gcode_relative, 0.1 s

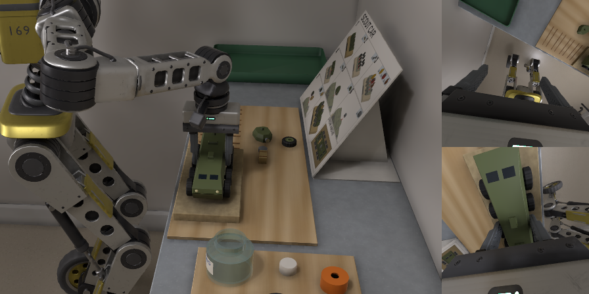R 325 -365 74, 1 3 -100, -97 22 0, 57. L 306 152 342, 0 0 -100, 0 -100 0, 110. Base. Camera 178 -1336 662, 15 86 -50, 99 -16 1

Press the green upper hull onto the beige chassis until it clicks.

T1 G91 G1 X0.1 Y0.0 Z-2.2 A0.0 B0.0 C0.0 S46.9
